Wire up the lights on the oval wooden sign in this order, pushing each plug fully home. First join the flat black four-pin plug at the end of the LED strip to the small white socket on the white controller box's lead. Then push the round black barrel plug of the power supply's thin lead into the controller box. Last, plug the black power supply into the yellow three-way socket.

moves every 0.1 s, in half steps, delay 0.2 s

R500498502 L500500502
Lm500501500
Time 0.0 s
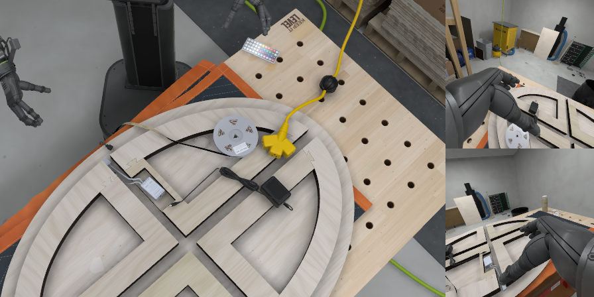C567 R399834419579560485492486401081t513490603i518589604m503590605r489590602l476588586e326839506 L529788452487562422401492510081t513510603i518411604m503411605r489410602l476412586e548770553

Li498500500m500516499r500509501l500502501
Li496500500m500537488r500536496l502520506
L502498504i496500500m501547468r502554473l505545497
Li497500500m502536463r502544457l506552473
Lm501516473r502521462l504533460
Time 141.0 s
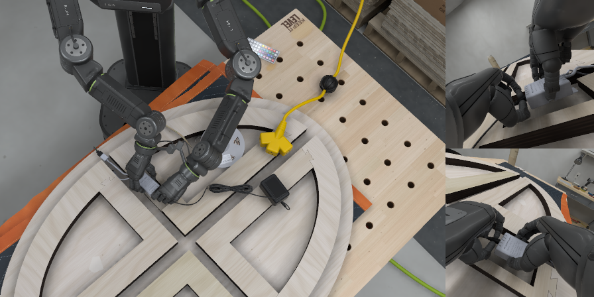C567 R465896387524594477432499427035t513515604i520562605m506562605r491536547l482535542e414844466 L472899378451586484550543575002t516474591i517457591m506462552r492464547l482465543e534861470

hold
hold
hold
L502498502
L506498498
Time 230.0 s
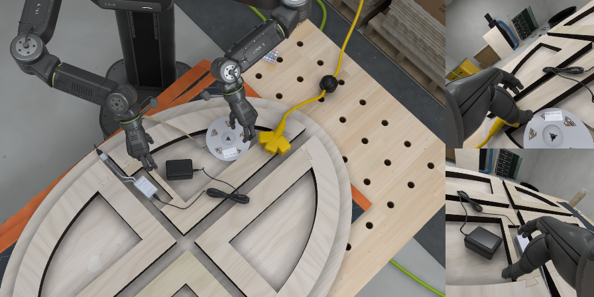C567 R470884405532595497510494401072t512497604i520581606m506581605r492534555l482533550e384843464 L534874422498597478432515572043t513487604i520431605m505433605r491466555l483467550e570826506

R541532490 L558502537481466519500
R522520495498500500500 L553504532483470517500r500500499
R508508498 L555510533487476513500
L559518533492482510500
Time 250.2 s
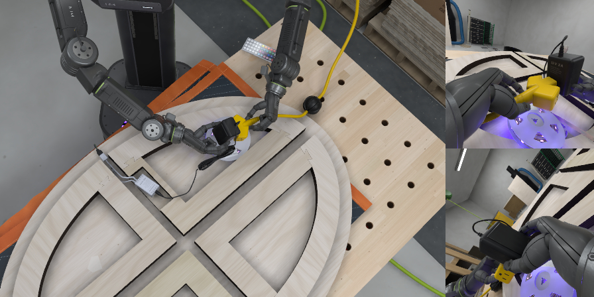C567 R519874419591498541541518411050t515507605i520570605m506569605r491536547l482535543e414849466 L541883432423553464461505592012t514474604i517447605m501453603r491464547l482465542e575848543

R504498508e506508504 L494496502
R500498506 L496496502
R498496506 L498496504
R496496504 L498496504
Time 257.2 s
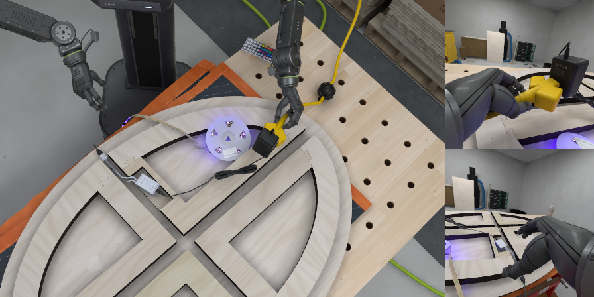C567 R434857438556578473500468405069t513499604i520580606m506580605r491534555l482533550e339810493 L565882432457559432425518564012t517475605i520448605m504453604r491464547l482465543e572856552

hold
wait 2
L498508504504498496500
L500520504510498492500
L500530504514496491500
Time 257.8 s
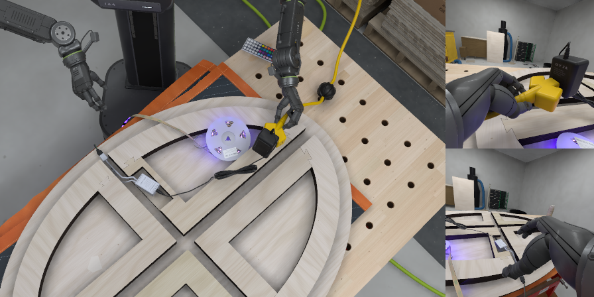C567 R434857438556578474500468405069t513499604i520580606m506580605r491534555l482533550e339810493 L565882432457559432425518564012t517475605i520448605m504453604r491464547l482465543e572856552

L500534504516496491500
L500536504516496491500
L500534504516496491500
L500528504514498491500e509476480
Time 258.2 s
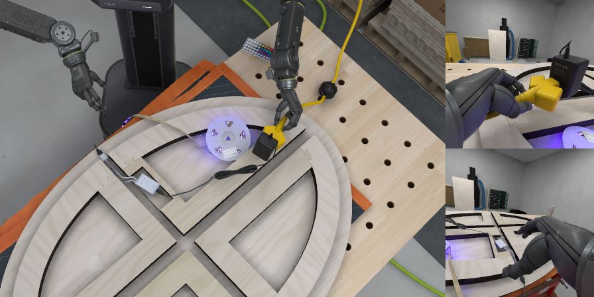C567 R434857438556578474500468405069t513499604i520580606m506580605r492534555l482533550e339810493 L566887432461566436425517563012t518475605i521448605m504453604r491464547l482465543e572856550

L500520504512498493500e509472480
L498516502
L498514502
L498512502e502492490
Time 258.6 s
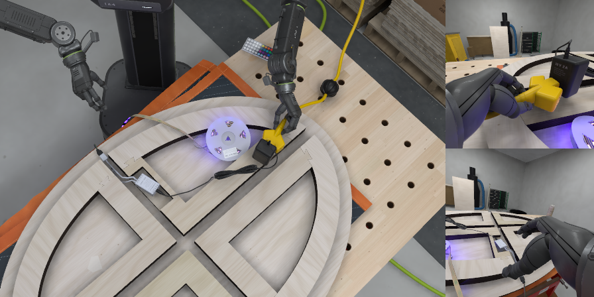C567 R434857438556578474500468405069t513499604i520580606m506580605r491534555l482533550e339811493 L566892433465572441424515563012t517475605i521448605m504453604r491464547l482465543e574853547

L498512504e502490492
L498512504e502490490
L498510504e502492492
L498506504
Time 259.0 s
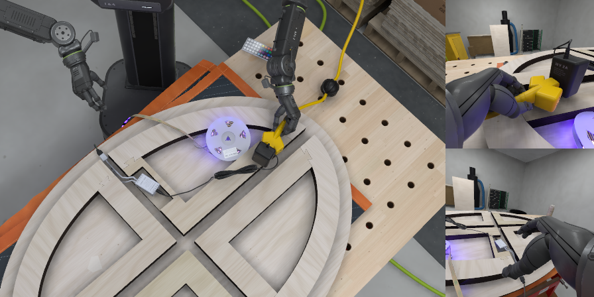C567 R434857438556578473500468405069t513499604i520580606m506580605r491534555l482533550e339810493 L566896433466574442424514564012t517475605i521448605m504453604r491464547l482465543e574851546

hold
L498498502
hold
hold
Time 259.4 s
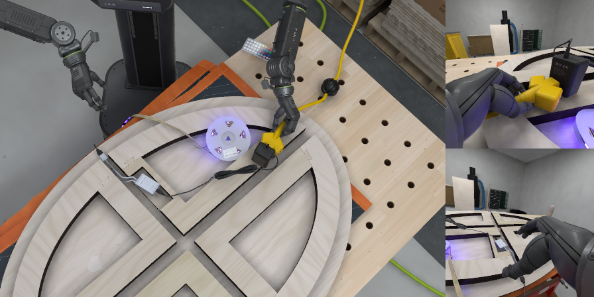C567 R434857438556578474500468405069t513499604i520580606m506580605r491534555l482533550e339811493 L566897433466574442424514563012t518475605i521448605m504453604r491464547l482465543e574850545

hold
hold
hold
L500498502
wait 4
L498500502t501464482
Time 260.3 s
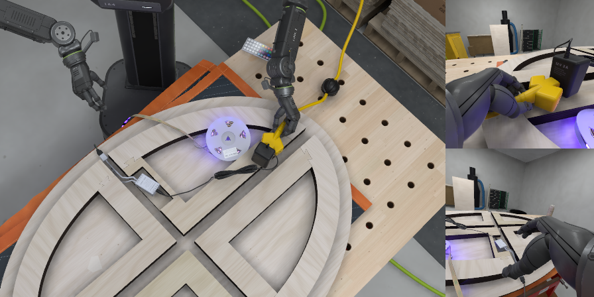C567 R434857438556578474500468405069t513499604i520580606m506580605r491534555l482533550e339811493 L566898433466574442424514563012t517475605i521448605m504453604r491464547l482465543e575850545

Lt499474489i498510496m500506496r500500501l500500501
Lt496498499i500495500m501489501r500501503l500501503
Lt495515500i501484500m501479501r501503506l501502506
Lt495519500i501483500m501481501r501502507l500501504
Lt496519499i499485499m500484500r500501506l500501503
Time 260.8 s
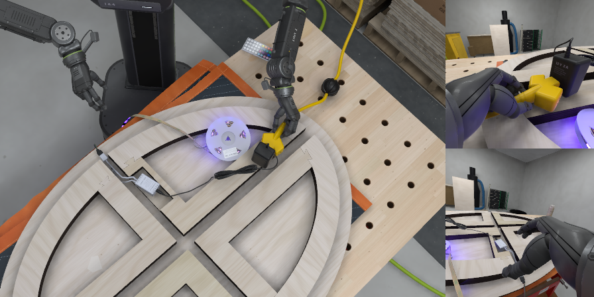C567 R434857438556578473500468405069t513499604i520580606m506580605r492534555l482533550e339811493 L566898432466574442424515563017t517475604i520444605m505448604r491465549l482466544e575850545

Lt499508499i499494499m500493500r500499505l500500503
Lt500501500i499499500m500498500r500500504l500500504
L500498500r500500504l501500504
L502484504l501500504
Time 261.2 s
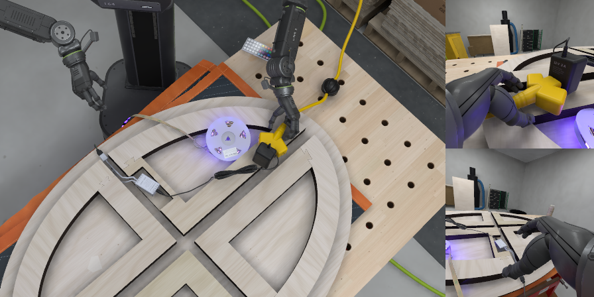C567 R433857438556578473500468405069t513499604i520580606m506580605r491534555l482533550e339811493 L566898433466574442424514563053t512494604i520428605m505429605r492466554l482467549e575850545

L502468506
L504454510r499499502l500501500
R498498504 L503448512r500500499l500500499
L501446512
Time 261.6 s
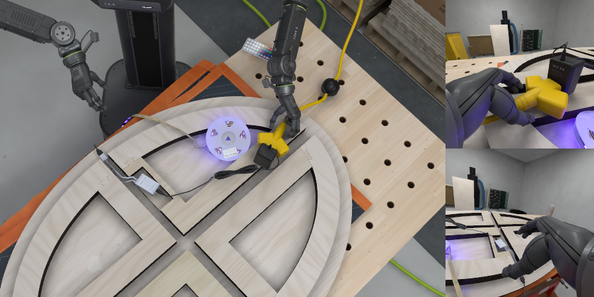C567 R434857438556578474500468405069t513499604i520580606m506580605r491534555l482533550e339811493 L567895433466574442424514564050t513492605i520429605m506430605r492467558l483467553e574849546

L501444512r500500498l500500498
L500434510504498498500
L496420510506498494500
L493402512508496492500
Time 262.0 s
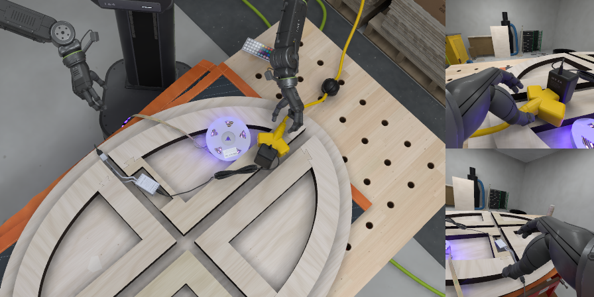C567 R434857438556578473500468405069t513499604i520580606m506580605r492534555l482533550e339811493 L567887435466574442424514563050t513492605i520429605m506430605r492466557l482467551e574848549

L491388514510496490500
L493392514510494490500
L491408512508496492500
L494440508
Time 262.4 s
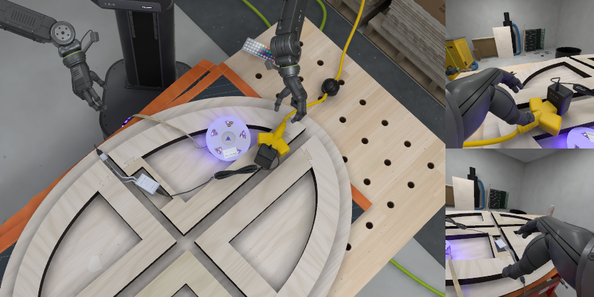C567 R434857438556578474500468405069t513499604i520580606m506580605r492534555l482533550e339811493 L567870436471579445423514562050t513492605i520429605m506430605r492466556l482467550e574845550

hold
hold
hold
hold
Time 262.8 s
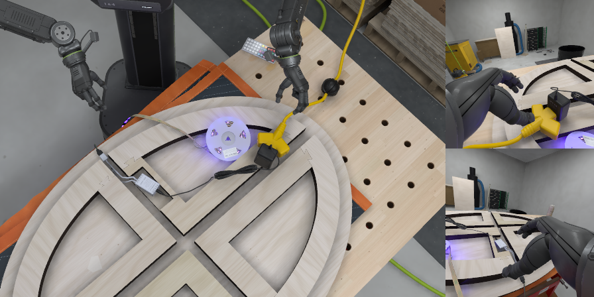C567 R434857438556578474500468405069t513499604i520580606m506580605r492534555l482533550e339811493 L567861437474581447422515561050t513492605i520429605m506430605r492466556l482467550e575843549

hold
hold
hold
hold
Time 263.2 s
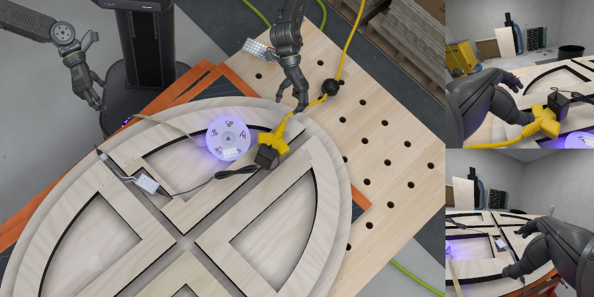C567 R434857438556578473500468405069t513499604i520580606m506580605r491534555l482533550e339811493 L567860437473581447423515561050t513492605i520429605m506430605r492466556l482467550e575843549

hold
hold
hold
hold
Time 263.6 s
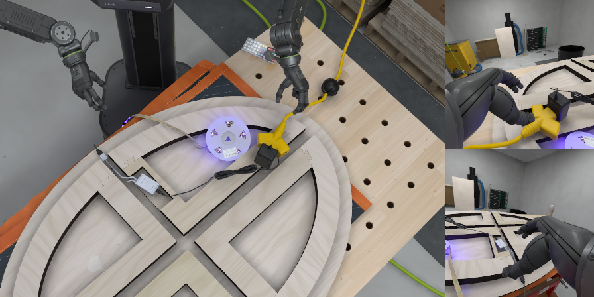C567 R434857438556578474500468405069t513499604i520580606m506580605r492534555l482533550e339811493 L567860437473581447422515561050t513492605i520429605m506430605r492466556l482467550e575843549

done
